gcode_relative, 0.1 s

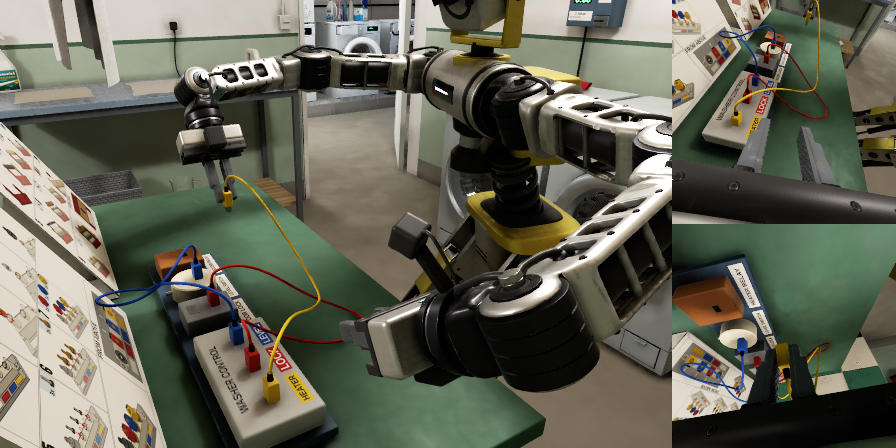R 527 83 143, -23 53 -81, -92 -39 0, 13. L 351 524 159, 38 -78 -49, -90 -43 0, 32. Base. Camera 434 936 461, -11 -90 -41, -99 13 -1

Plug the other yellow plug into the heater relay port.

T1 G91 G1 X0.8 Y-4.7 Z0.0 A0.0 B0.0 C-0.4 S0.0
T2 G91 G1 X-1.5 Y0.9 Z0.1
M100 (base) 0.0 0.0 0.7
